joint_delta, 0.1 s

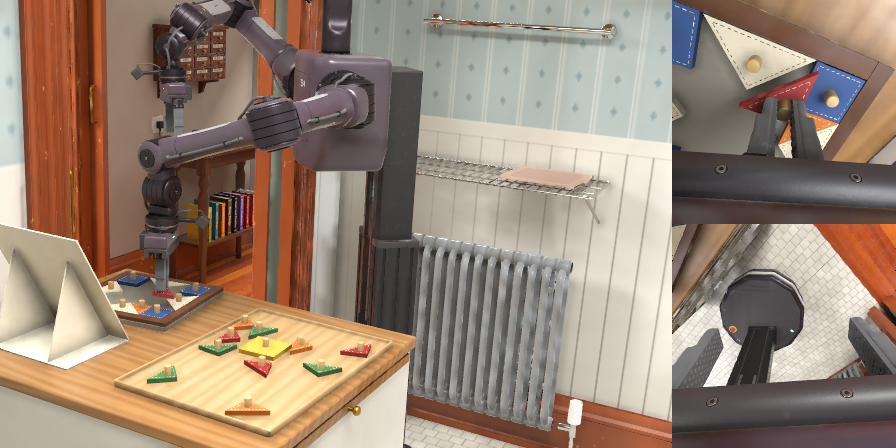R joints -41 142 60 114 -77 38 154, 423 -161 338, -4 3 -100, 10 -99 -4, 110. L joints 86 47 -106 94 -71 -4 117, 486 245 68, 0 0 -100, 32 95 0, 11. Torso joints 783. Base. Camera 631 2052 682, -27 -93 -25, -96 27 5

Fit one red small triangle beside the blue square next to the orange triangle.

L492497498493508496496489 B500500500
